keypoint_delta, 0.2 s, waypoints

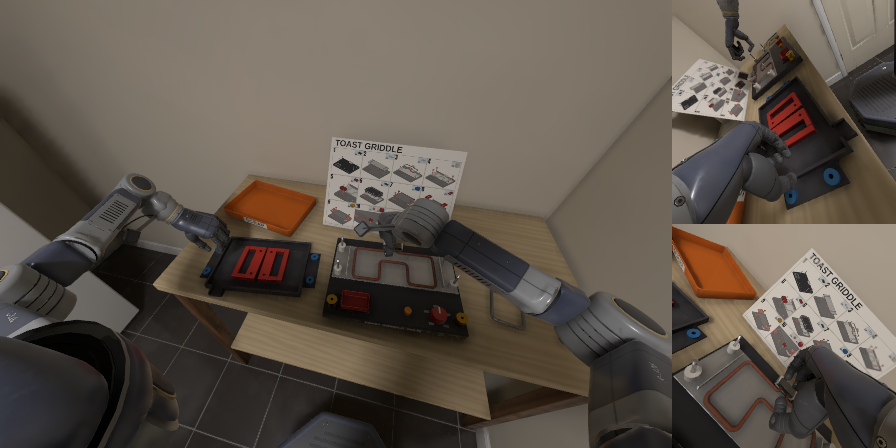R 130 501 420, 1 100 5, -8 -5 100, 15, tips 17 25 106, 18 66 107, 6 44 74, -10 40 66, -21 39 59. L -360 556 449, 1 100 7, -100 1 2, 21, tips 15 -29 124, 21 -65 126, 4 -65 126, -12 -66 122, -28 -67 109. Base. Camera 627, 0 71 70, 100 0 0

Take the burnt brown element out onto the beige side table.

R533522501494499503507500494t501504500i499499500m500500501r500500500l500500500 L500500500495500501504500500t500500500i500500500m500499500r500500500l500500500 B500500500
